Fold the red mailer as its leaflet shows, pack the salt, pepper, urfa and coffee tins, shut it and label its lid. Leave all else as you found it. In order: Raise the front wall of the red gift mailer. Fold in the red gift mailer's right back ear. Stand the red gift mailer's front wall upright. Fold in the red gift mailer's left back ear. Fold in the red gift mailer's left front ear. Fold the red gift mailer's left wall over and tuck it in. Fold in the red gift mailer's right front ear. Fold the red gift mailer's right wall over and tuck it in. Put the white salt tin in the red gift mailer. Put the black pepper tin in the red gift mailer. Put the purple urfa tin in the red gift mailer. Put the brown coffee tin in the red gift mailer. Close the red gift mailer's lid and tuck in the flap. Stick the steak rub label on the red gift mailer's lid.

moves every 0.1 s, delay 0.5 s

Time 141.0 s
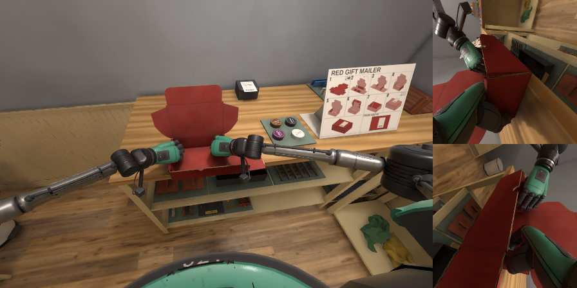C548 R505631356504580559400498509000t514539624i521551624m505550624r488549620l473549609e598564291 L456628351490568573401499487012t514465623i521436625m503441626r487442621l472440609e387564255 E491547

Lt505467484i500516494m501514493r501505498
Lt506465481i499515494m501515492r501507497
Li499513495m501515493l500501500
Lt505466482i499514495m501516492l500502500
hold
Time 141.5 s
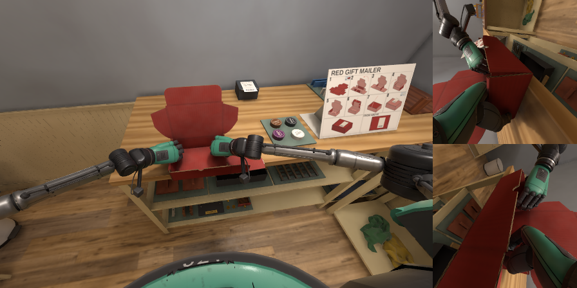C548 R505631356504580559400498509000t514539624i521551624m505550624r488549620l473549609e598564291 L456628351491569572401501487010t514464624i521438624m504441626r487442622l472441609e387563255 E491547

L501500502500500500500t506466481
Li500513494
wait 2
L501502502505500501500
L501503502509500503500
L501505503511500504500
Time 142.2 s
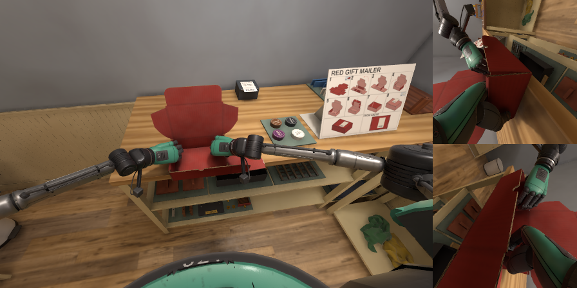C548 R505631356504580559400498509000t514539624i521551624m505550624r488549620l473549609e598564291 L456628351491569572401500487003t514462623i520444623m502444625r488443621l472442610e387563255 E491547

L500507504510500505500
L499510504509500505500
L499513504508500504500t502464481r500503499
L499516504507501504500t504463479m503510495
L499517504
L499518504506501503500
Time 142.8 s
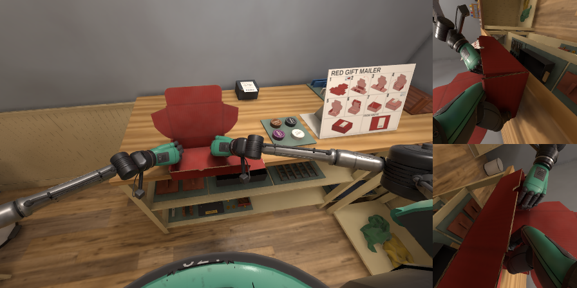C548 R505631356504580559400498509000t514539624i521551624m505550624r488549620l473549609e598564291 L456628351489563577401498487003t516462623i521444623m502445625r488444621l472443609e388567252 E491547

R501515498
hold
hold
L497518504t503468484i499509497m500509496
Lt502472487i499506498m500507497r500501500
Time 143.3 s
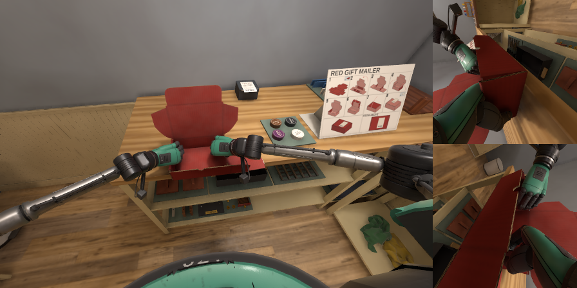C548 R505631357504580560400498509000t514539624i521551624m505550624r488549620l473549609e597564292 L456628352485560578401493487003t517463623i521444623m504445625r488445620l472443609e389569252 E491547

L497519504t502475489i499504498m500506497
Lt501478490i500503498
Lt501479491i500503499m500505497
Lt501480492i500502500m500505498
Lt501481493i500501500
Lm500504498
Lt501482493
hold
